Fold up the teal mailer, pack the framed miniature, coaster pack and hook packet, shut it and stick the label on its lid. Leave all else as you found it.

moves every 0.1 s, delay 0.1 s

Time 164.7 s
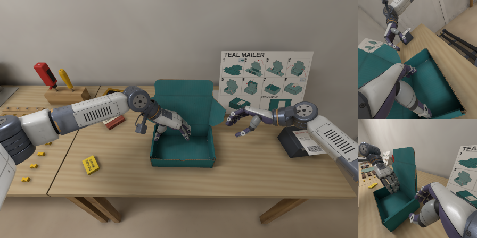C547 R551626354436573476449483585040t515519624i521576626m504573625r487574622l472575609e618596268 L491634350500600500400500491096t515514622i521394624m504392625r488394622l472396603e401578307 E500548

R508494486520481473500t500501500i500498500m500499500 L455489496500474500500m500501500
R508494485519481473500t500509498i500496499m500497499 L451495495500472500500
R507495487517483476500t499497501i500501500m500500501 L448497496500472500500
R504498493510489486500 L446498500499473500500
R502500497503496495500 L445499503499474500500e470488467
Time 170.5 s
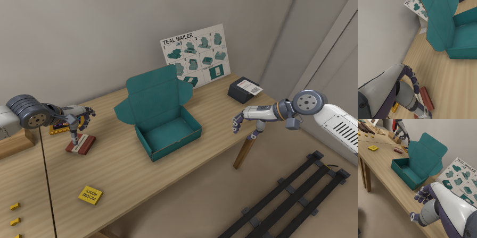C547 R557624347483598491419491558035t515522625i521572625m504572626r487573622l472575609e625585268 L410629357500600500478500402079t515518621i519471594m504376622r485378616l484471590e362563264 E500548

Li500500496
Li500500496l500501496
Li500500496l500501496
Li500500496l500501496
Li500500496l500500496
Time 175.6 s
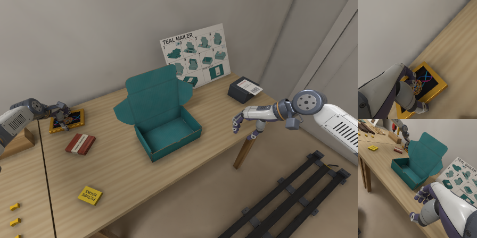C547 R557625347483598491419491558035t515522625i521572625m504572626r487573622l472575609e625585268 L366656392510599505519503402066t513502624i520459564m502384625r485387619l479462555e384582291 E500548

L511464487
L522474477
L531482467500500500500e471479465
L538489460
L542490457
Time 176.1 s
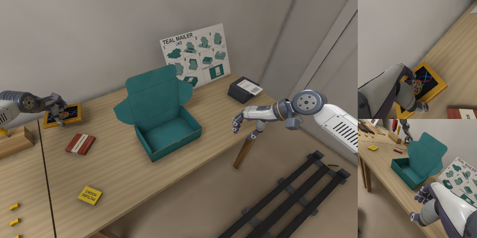C547 R557625347483598491419491558035t515522625i521572625m504572626r487573622l472575609e625585268 L373640384509599505519504402066t513502624i520459564m502384625r485387619l479462555e370571278 E500548

L544492455
L544492455500499499500
L543492455
L542492456
L543492455499500500500
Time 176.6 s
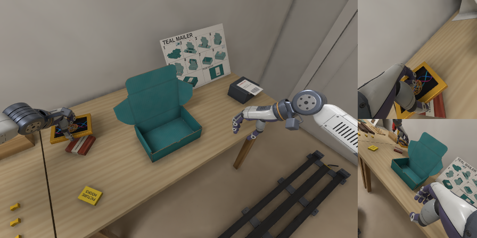C547 R557625347483598491419491558035t515522625i521572625m504572626r487573622l472575609e625586268 L396636360510599506521504402066t513502624i520459564m502384625r485387619l479462555e361564260 E500548

L544492456
L544493459499499500500
L545493463
L545494473
L548495482499500499500e508513521
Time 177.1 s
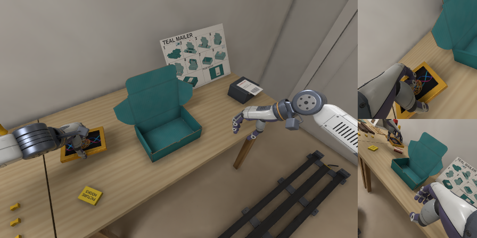C547 R557625347483598491419491558035t515522625i521572625m504572626r487573622l472575609e625586268 L415632340509599506522504402066t513502624i520459564m502384625r485387619l479462555e360563256 E500548

L552497494499499499500e513520534
L554498504
L555499513500499500500
L555499519500499500500
L556500523500499500500
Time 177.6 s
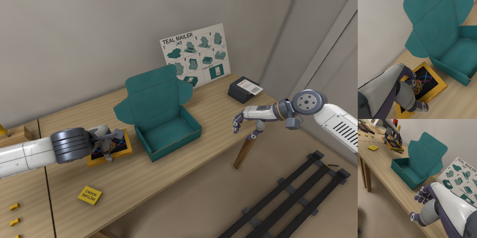C547 R557624347483598491419491558035t515522625i521572625m504572626r487573622l472575609e625585268 L441630338510599506523503403066t513502624i520459564m502384625r485387619l479462555e368574273 E500548

L555501527500498500500e547522550
L553501530500496500500e550517547
L551501533500495500500e553513543
L548503535500494500500e554511537
L546503538501493500500
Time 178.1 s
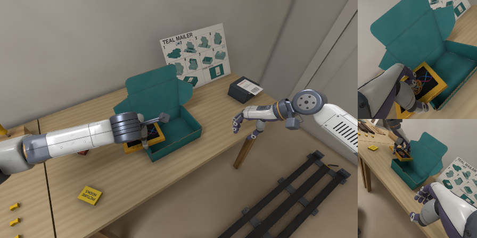C547 R557624347483598491419491558035t515522625i521572625m504572626r487573622l472575609e625585268 L469631352510599506528503404066t513502624i520459564m502384625r485387619l479462555e392585297 E500548

L546504541501493500500
L542503539500493500500
L527502525500495500500
L511500510
hold
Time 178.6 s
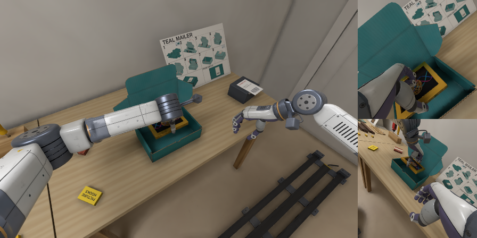C547 R557625347483598491419491558035t515522625i521572625m504572626r487573622l472575609e624585267 L490633369509599506539502408066t513502624i520459564m502384625r485387619l479462555e418588309 E500548

hold
hold
hold
L501511498
L501522495e500507496
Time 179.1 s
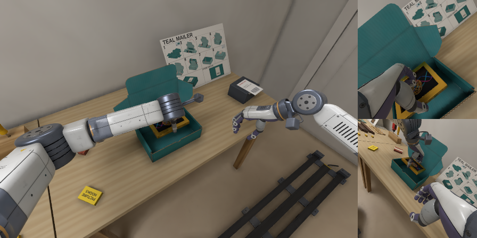C547 R557625347483598491419491558035t515522625i521572625m504572626r487573622l472575609e625585268 L490633370509599507539503408066t513502624i520459564m502384625r485387619l479462555e419588310 E500548

L501532495500501500500
L500533499
L500534500
L500528500
L500522499
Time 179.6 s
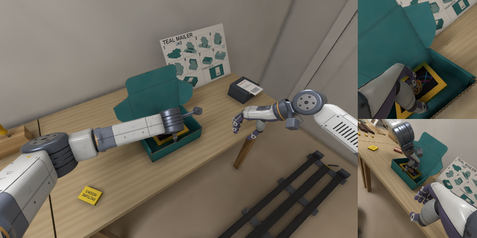C547 R557625347483598491419491558035t515522625i521572625m504572626r487573622l472575609e625585268 L490648369509599507539503408066t513502624i520459564m502384625r485387619l479462555e420594307 E500548

L500516499
L500511500e503502500
L500507500e502500501
L500504500
hold
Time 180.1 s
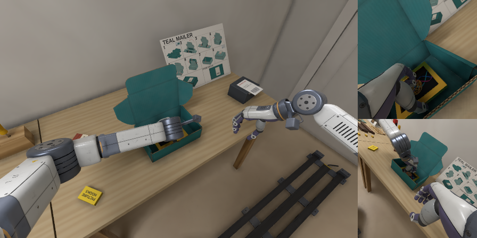C547 R557625347483598491419491558035t515522625i521572625m504572626r487573622l472575609e625585268 L490656368509599507539503408066t513502624i520459564m502384625r485387619l479462555e421597305 E500548

hold
Lt493492501m500494498r499492496
Lt491499501m500491497r498488494
Lt493495502m500490496r498488494
Lm500493497r498491495
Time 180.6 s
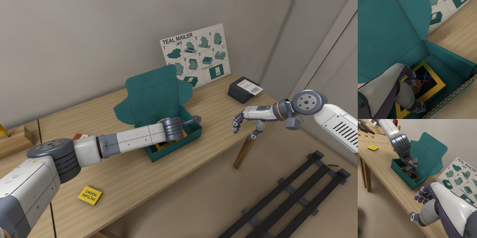C547 R557625347483598491419491558035t515522625i521572625m504572626r487573622l472575609e625585268 L490656368509599507539503408068t508501625i520459564m502377623r484379616l479462555e421597305 E500548

Lt497508497m500501501r500500501
Lt497518493m500505502r501506503
Lt497526490m500506503r502509505
Lt500512496m500506502
Lt503495503
